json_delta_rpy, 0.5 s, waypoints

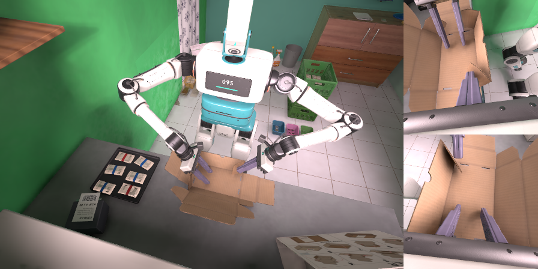R 430 11 19, -4 57 -82, 100 7 0, 50. L 368 148 54, 15 -59 -79, -99 -11 -10, 0. Base. Camera 906 124 878, -63 -20 -75, -32 95 2

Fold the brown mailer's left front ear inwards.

{"right": {"position": {"x": -1.3, "y": -0.8, "z": -9.7}, "rotation": {"roll": -0.8, "pitch": 0.2, "yaw": 0.4}}, "left": {"position": {"x": 3.9, "y": -4.0, "z": 5.5}, "rotation": {"roll": -0.3, "pitch": 2.2, "yaw": -0.6}}}
